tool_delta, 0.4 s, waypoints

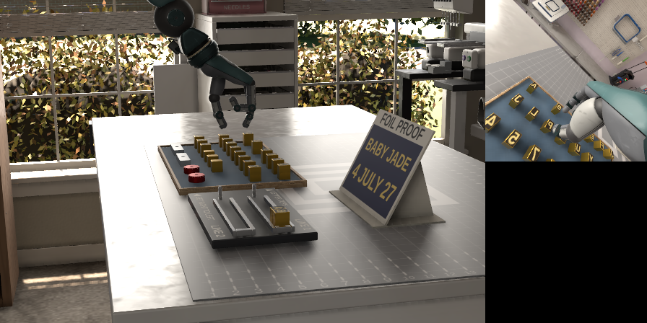R -21 269 1577, 0 100 0, 98 0 19, 17, tips 15 25 124, 15 70 125, 6 44 74. Base. Camera 348, 0 22 98, 100 2 0

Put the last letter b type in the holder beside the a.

R500500500500500500500t500500500i500500500m500500500 B507500500
